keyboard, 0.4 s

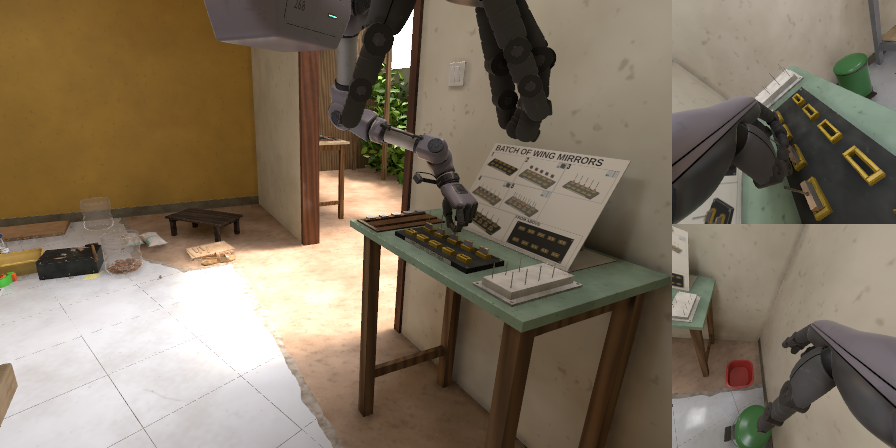R 70 10 300, 1 98 18, 99 1 -13, 96, tips 15 -12 123, 26 105 124, 5 106 125, -16 106 122, -40 102 103. L 338 352 1046, 5 99 -9, -33 10 94, 0, tips 15 -40 107, 21 -51 108, 5 -45 63, -12 -44 56, -28 -40 51. Base. Camera 384, 0 30 95, 100 -1 0

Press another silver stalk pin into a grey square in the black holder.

L> f2
